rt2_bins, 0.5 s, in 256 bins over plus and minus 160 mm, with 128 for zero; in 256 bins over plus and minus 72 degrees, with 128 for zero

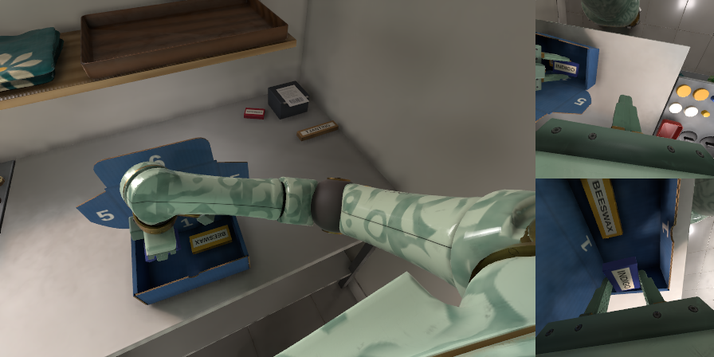R 450 54 108, 17 22 -96, -98 14 -14, 47. L 451 284 255, 4 -15 -99, 13 98 -15, 0. Base. Camera 135 -35 622, 55 -29 -78, -47 -88 0

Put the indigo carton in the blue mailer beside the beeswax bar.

0 141 126 79 128 128 128 155 128 128 128 128 128 128 254 128 128 128
